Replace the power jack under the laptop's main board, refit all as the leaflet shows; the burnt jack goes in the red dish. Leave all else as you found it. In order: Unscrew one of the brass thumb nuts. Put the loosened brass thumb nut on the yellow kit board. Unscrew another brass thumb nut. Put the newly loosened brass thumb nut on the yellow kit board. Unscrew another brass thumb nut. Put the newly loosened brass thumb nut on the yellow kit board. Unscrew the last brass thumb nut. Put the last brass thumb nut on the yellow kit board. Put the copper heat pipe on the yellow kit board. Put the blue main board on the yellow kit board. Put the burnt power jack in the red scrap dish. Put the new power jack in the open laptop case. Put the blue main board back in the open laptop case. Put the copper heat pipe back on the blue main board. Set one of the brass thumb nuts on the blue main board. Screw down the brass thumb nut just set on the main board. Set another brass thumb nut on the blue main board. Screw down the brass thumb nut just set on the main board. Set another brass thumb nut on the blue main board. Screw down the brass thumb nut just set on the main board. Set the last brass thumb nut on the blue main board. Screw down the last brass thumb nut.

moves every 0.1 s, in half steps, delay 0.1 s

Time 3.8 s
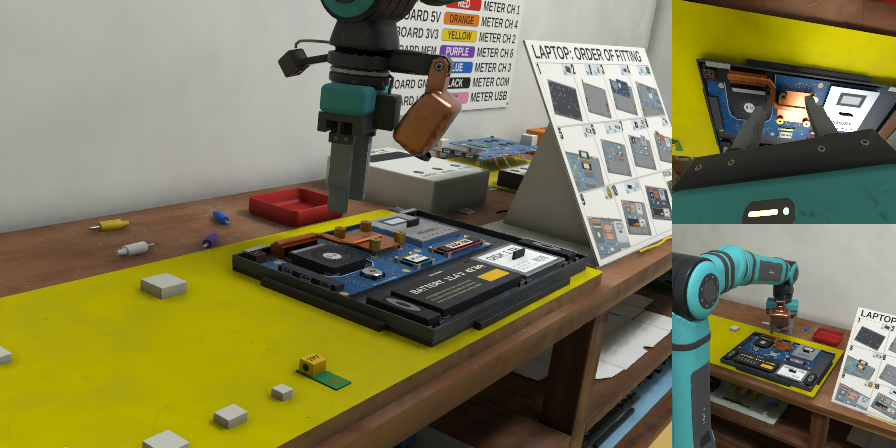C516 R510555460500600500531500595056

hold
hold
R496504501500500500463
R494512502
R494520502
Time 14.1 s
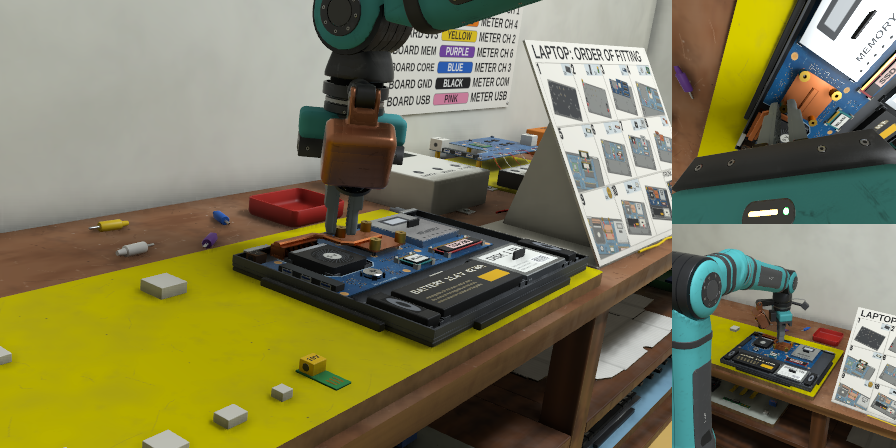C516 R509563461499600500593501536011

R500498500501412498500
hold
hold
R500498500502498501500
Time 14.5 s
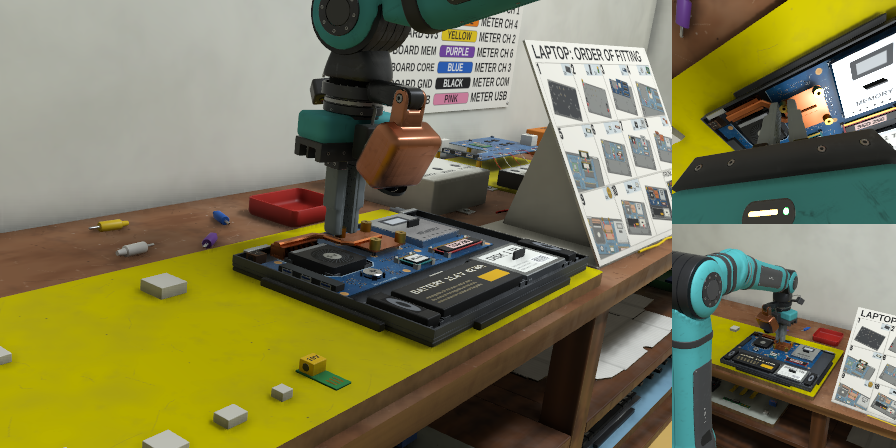C516 R509563461500600500579500561011

hold
hold
R500498500500500500510
R500498500500500500506
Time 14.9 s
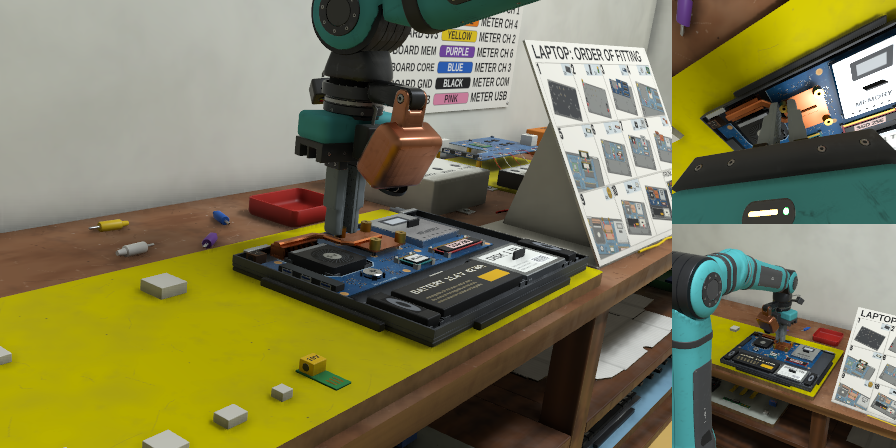C516 R509563461500600500578500562021

hold
hold
R502496497502508501500
R501498498500548500500
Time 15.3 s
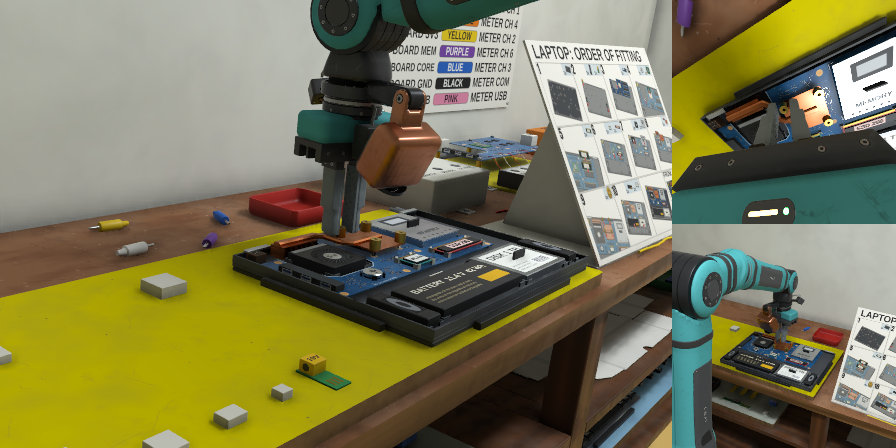C516 R508563461500600500579500561017

R501498498500592500500
R501498498500622500500
R503498499500632500500
R502496498500634500500
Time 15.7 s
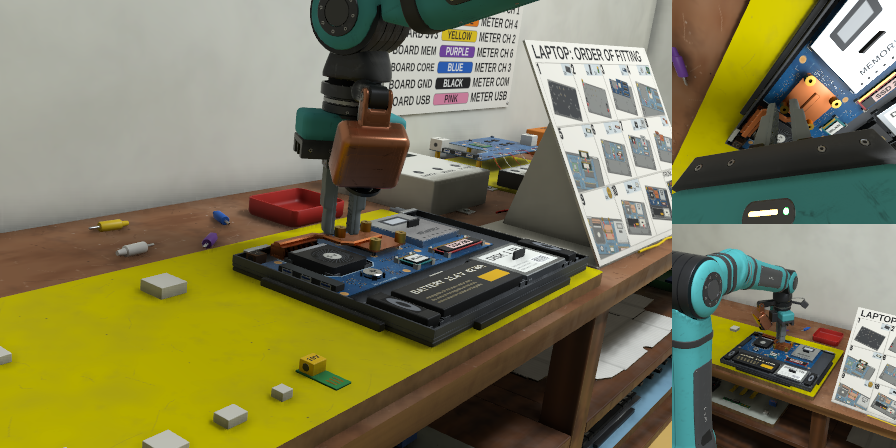C516 R509563461500600500600500502017

R502498500500636500500
R500498498500636502500
R501498497501636502500
R502498499501636502500
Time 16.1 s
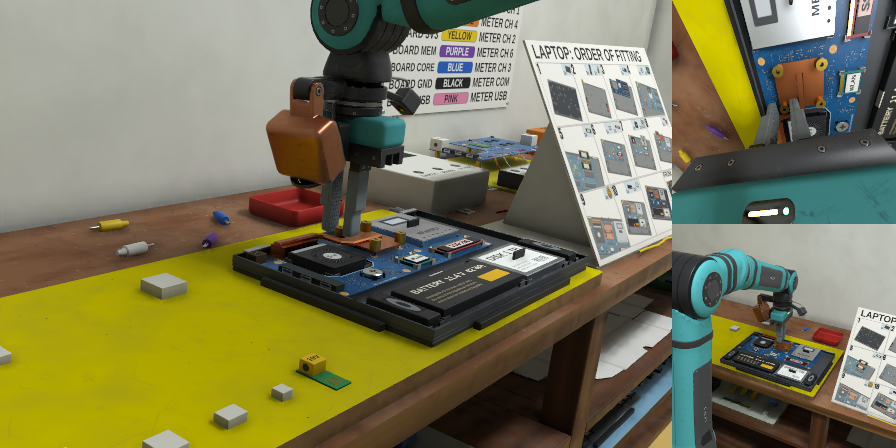C516 R508563461500600500568500427017

R501498499500636500500
R501498498500636500500
R501496498500636500500
R502496498500636500500
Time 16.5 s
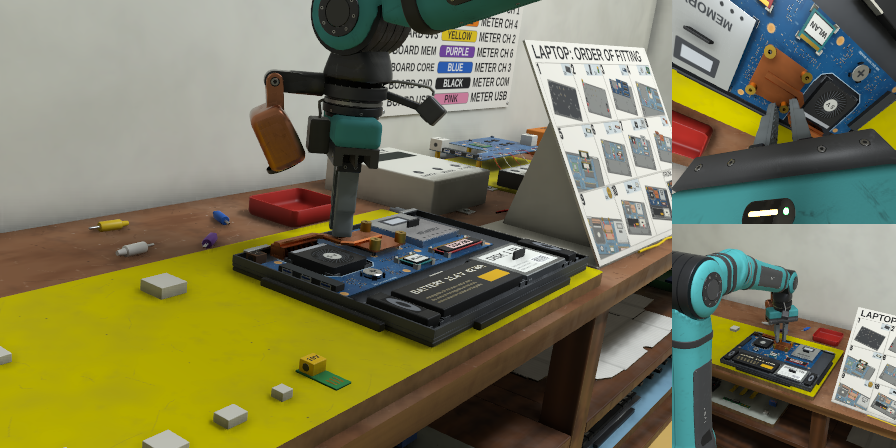C516 R508563461500600500491500400017

R502498500500634500500
R502498499500634500500
R502498499502636499500
R502498499502636499500
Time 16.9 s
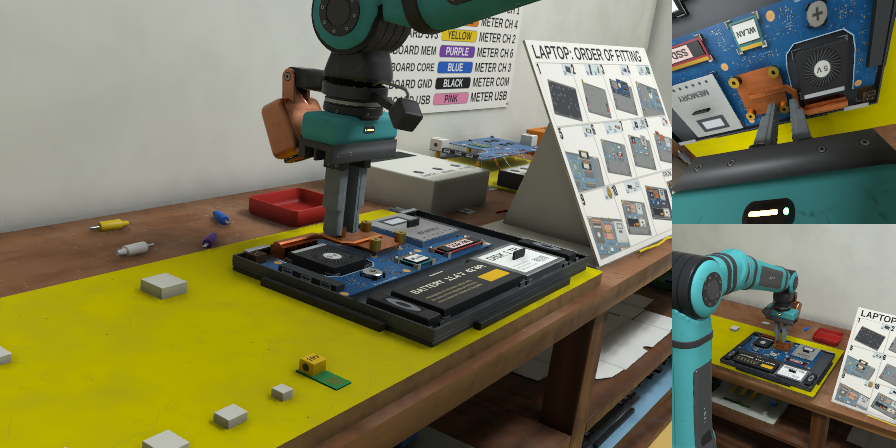C516 R509563461500600500415500448017

R501498498500636500500
R501498498500636500500
R500498498500636500500
R500498498502634500500
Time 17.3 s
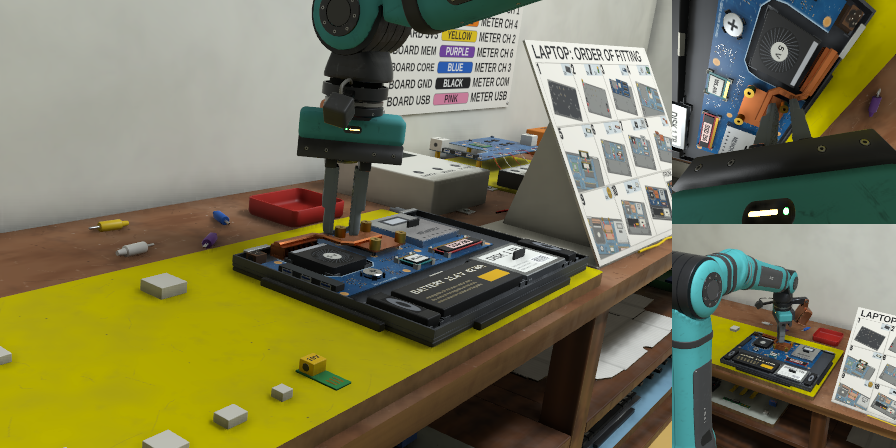C516 R509563461500600500404500529017

R500498500502626500500
R502496499500588500500
R502496499500544500500
hold
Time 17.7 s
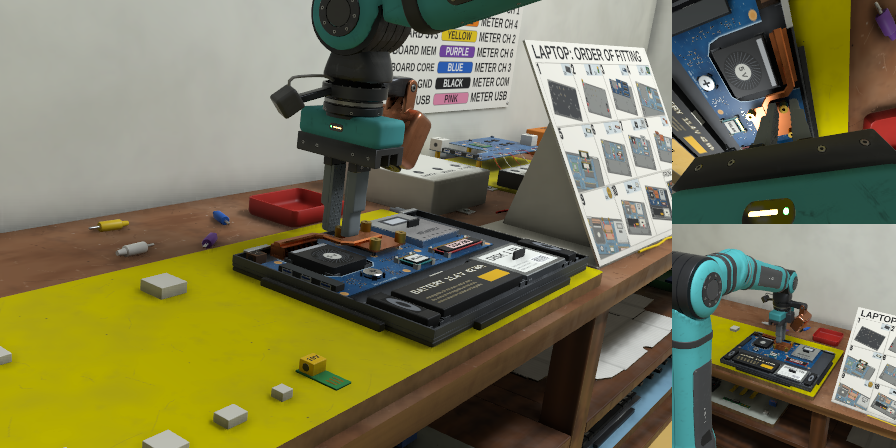C516 R509563461500600500429500570017

R501498499500502500483
hold
hold
hold
hold
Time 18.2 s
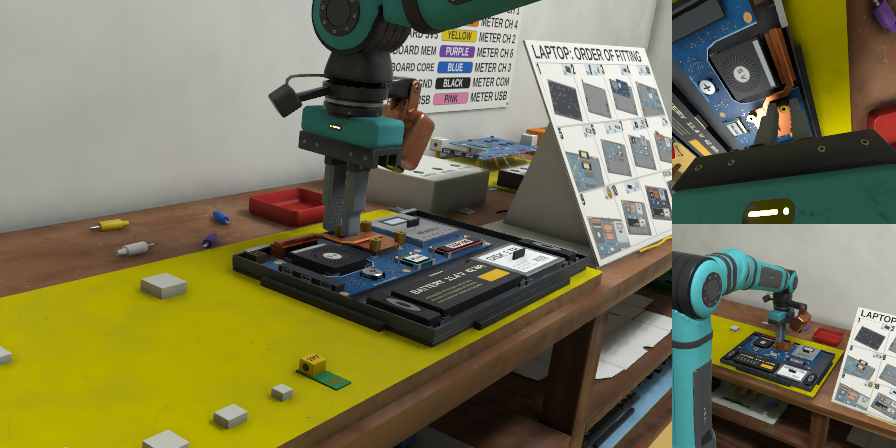C516 R509563461500600500429500571012

hold
R501498499500492500500
R501498499500454500500
R501498499500410500500
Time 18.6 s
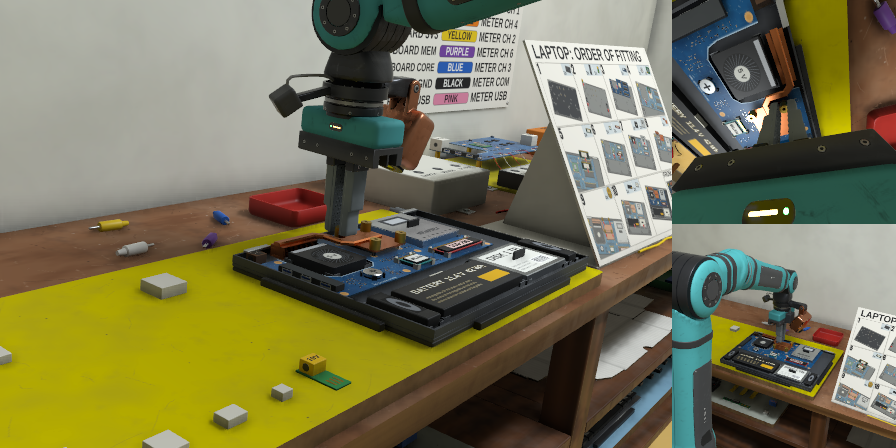C516 R509563461500600500424500565011

R502498499500378500500
R502498499500368500500
R501498497500364500500
R502498498500364500500
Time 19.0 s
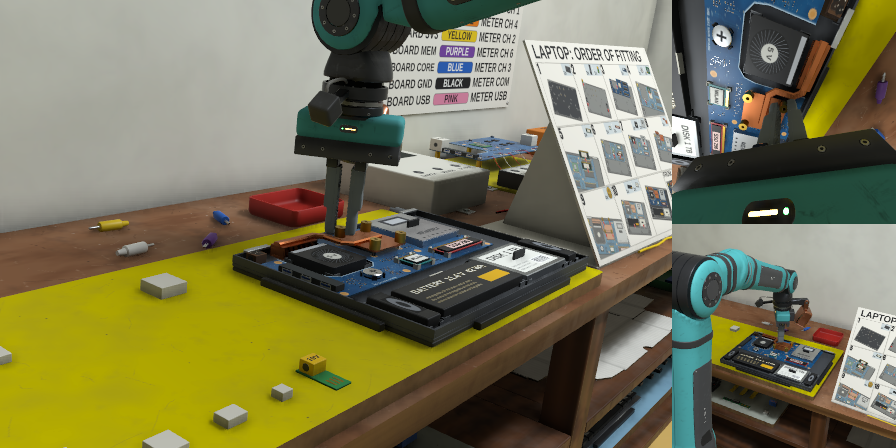C516 R509563461500600500400500493011

R502498498500364500500
R501498498500364500500
R501498498500364500500
R501498498500364500500
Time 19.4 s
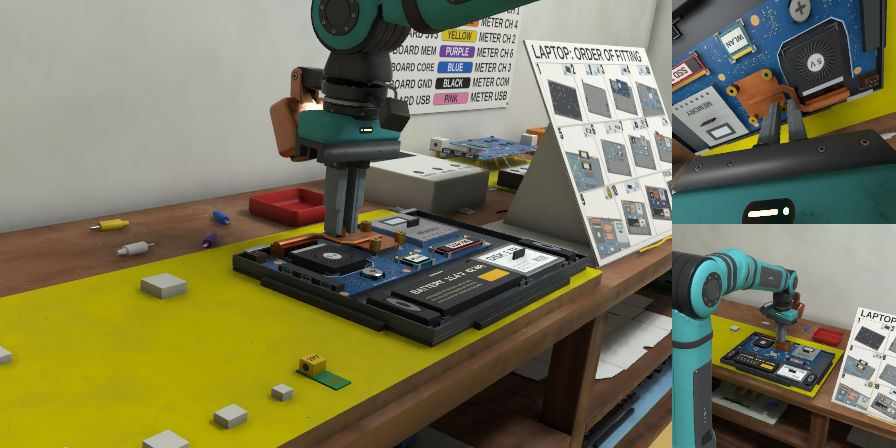C516 R509563461500600500438500421011

R502498499500366500500
R502498499500366500500
R502498500500364500500
R502498498500364500500
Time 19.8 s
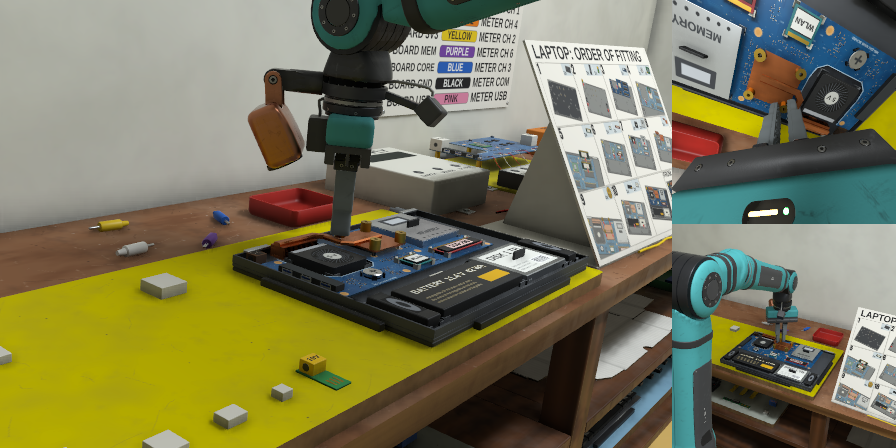C516 R508563461500600500517500401011

R502498498500364500500
R503498499500364500500
R501498498500364500500
R501498499500366500500
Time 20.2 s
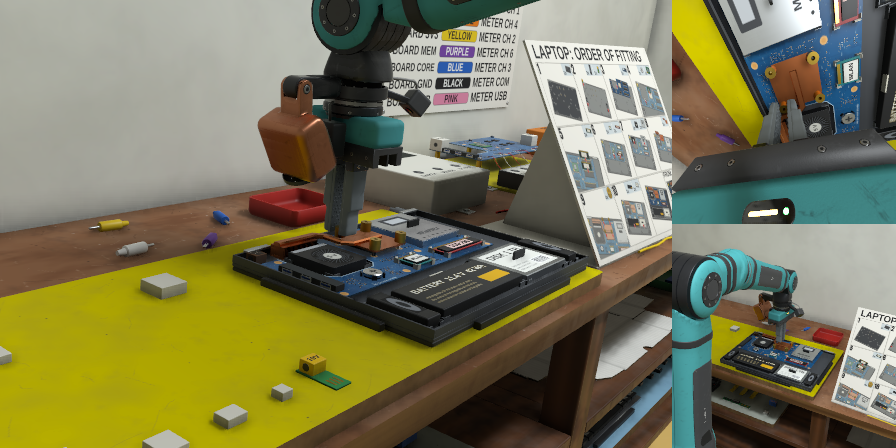C516 R509563461500600500590500456011

R502498499500366500500
R502498499500364500500
R502498500500364500500
R502498500500372500500
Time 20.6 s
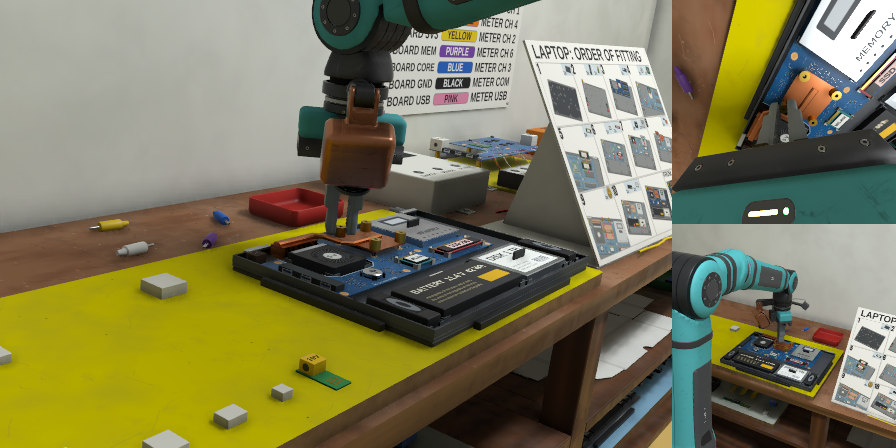C516 R509563461500600500593500537011

R500498500500412500500
R500498500500456500500
hold
hold
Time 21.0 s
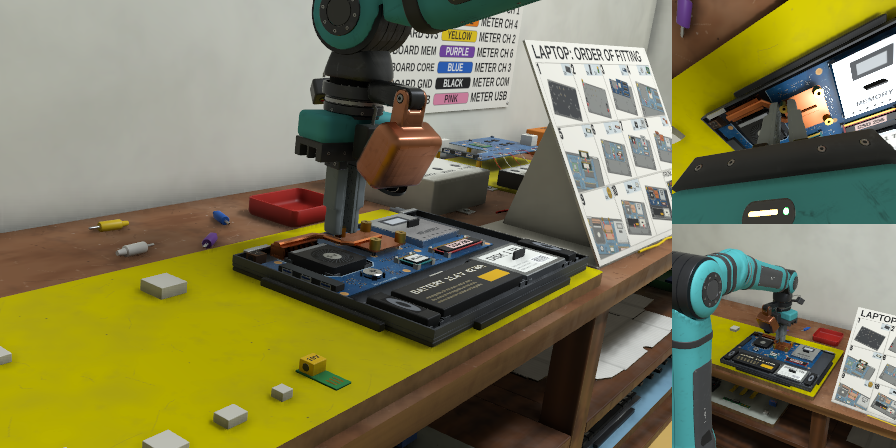C516 R509563461500600500579500562011

hold
R501498498500500500510
R501498498500500500506
hold
hold
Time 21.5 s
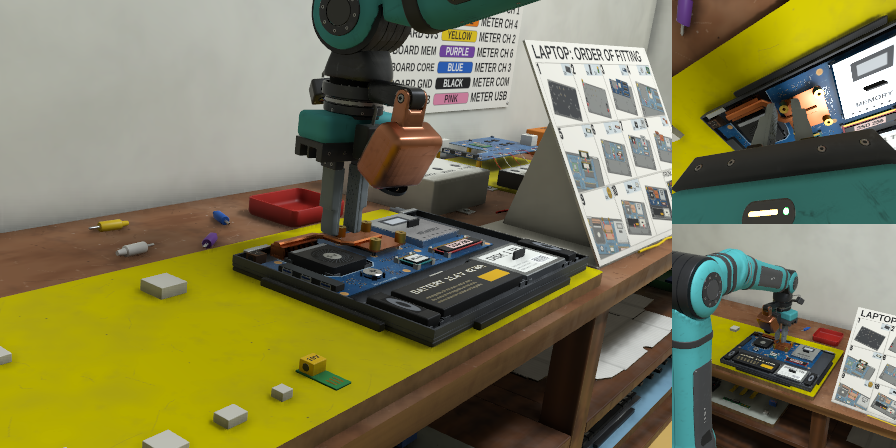C516 R509563461500600499578500562017

R501498498502508501500
R501498498502548501500
R501498498500592500500
R501496498500622500500
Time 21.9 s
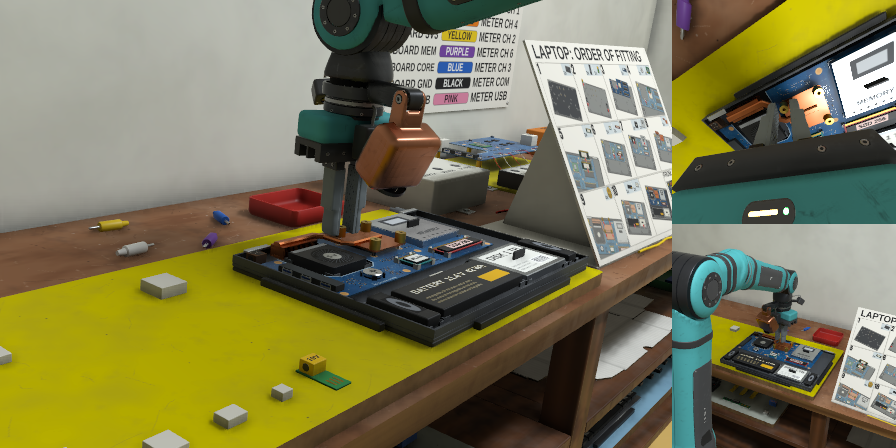C516 R509563461499600500587500549017

R500498500500632500500
R502498500500634500500
R502498500500636500500
R502496500500636500500
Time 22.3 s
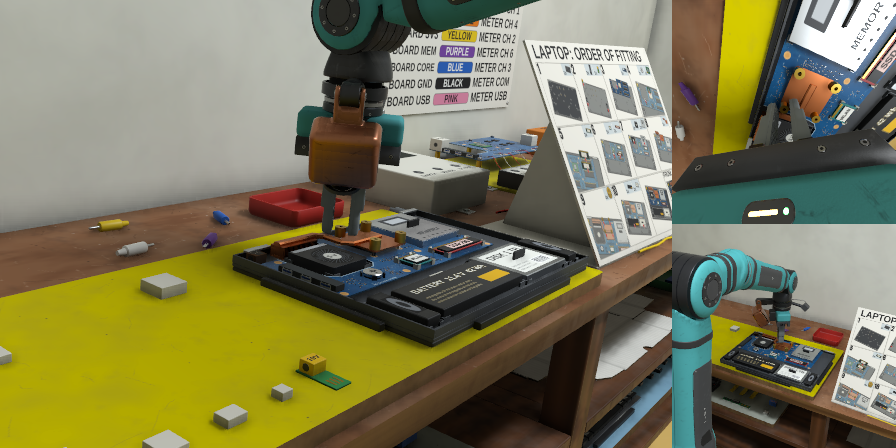C516 R509563461500600500596500471017

R501496497500636500500
R500498497500636500500
R501498499500636500500
R501498498502636501500
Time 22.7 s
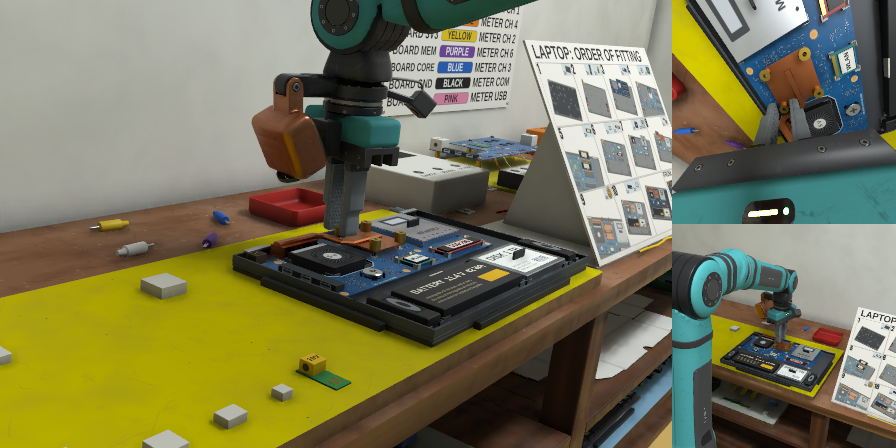C516 R508563461500600500542500409017

R503498499502636501500
R502498498500636500500
R502498500500634502500
R500498500501634502500
